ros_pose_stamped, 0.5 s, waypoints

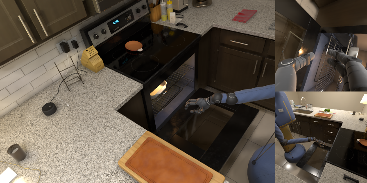R 780 165 244, 71 27 -65, 60 24 76, 40, tips 0 -32 176, 15 31 178, -15 30 178. Camera 112 1193 1611, 58 -46 -67, -73 -67 -16
pose: {position: {x: 0.7801, y: 0.1650, z: 0.2444}, orientation: {x: 0.511, y: 0.751, z: 0.342, w: 0.242}}
gripper: {position: 0.0404}
thumb: {thumb_x: 0.0000, thumb_y: -0.0324, thumb_z: 0.1764}
index: {index_x: 0.0152, index_y: 0.0306, index_z: 0.1782}
middle: {middle_x: -0.0152, middle_y: 0.0304, middle_z: 0.1779}

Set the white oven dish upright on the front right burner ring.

pose: {position: {x: 0.9674, y: 0.1753, z: 0.3270}, orientation: {x: 0.598, y: 0.624, z: 0.365, w: 0.346}}
thumb: {thumb_x: 0.0000, thumb_y: -0.0330, thumb_z: 0.1768}
index: {index_x: 0.0152, index_y: 0.0307, index_z: 0.1781}
middle: {middle_x: -0.0152, middle_y: 0.0300, middle_z: 0.1778}
